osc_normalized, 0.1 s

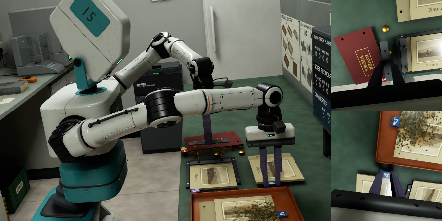R 610 -205 23, 0 0 -100, -100 -1 0, 23. L 438 63 63, 0 0 -100, 2 -100 0, 23. Camera 443 -1336 608, -10 95 -29, 99 7 -11

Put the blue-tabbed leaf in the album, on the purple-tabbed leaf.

[-0.064, -0.002, 0.056, 0.000, 0.000, 0.000, 1.00, 0.000, 0.000, 0.000, 0.000, 0.000, 0.000, 1.00]
